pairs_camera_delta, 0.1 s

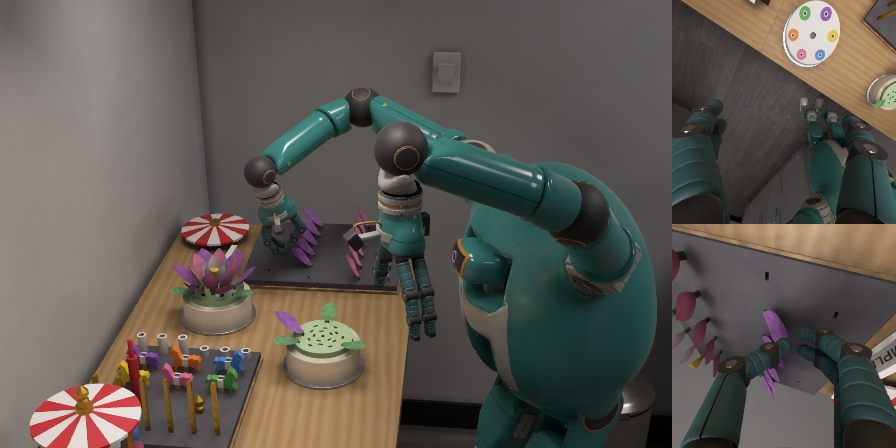R -109 46 2280, 26 69 68, -95 30 6, 6, tips 0 0 141, 12 23 147, -12 23 146. L 91 111 1356, 2 90 44, -36 -40 84, 126, tips 0 75 145, 12 -74 147, -12 -74 147. Base. Camera 1148, -2 -89 -45

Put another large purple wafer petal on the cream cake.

R: position x=+3 y=+2 z=+2 rotation rx=-0.2 ry=+0.0 rz=+0.0 grip=+1 thumb thumb_x=+0 thumb_y=+0 thumb_z=+0 index index_x=+0 index_y=+0 index_z=+0 middle middle_x=+0 middle_y=+1 middle_z=+1 | L: position x=+0 y=+0 z=+0 | base forward=+0 left=+0 turn_left=+0.0
